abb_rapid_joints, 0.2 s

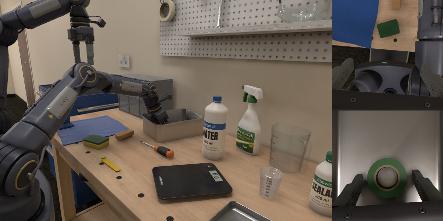R joints -38 71 -50 50 20 53 19, 707 -41 904, 40 -7 -91, -17 -99 0, 80. L joints -46 21 -5 59 -14 113 38, 374 52 1237, 0 0 -100, 0 -100 0, 110. Torso joints 463. Camera 31 -789 1281, 65 71 -27, 74 -67 1
T_ROB_R: MoveAbsJ [-37.7,71.1,-50.0,50.0,20.2,52.9,18.7], vmax, fine, tool0;
T_ROB_R: g_MoveTo 79.8;
T_ROB_L: MoveAbsJ [-46.5,21.0,-4.9,59.4,-14.2,112.6,37.7], vmax, fine, tool0;
T_ROB_L: g_MoveTo 110.0;
Set_torso [462.9];

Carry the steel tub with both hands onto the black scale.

T_ROB_R: MoveAbsJ [-37.7,70.5,-50.1,49.1,19.9,54.3,18.9], vmax, fine, tool0;
T_ROB_L: MoveAbsJ [-45.4,20.8,-5.1,60.3,-14.7,110.9,36.0], vmax, fine, tool0;
T_ROB_L: g_MoveTo 70.0;
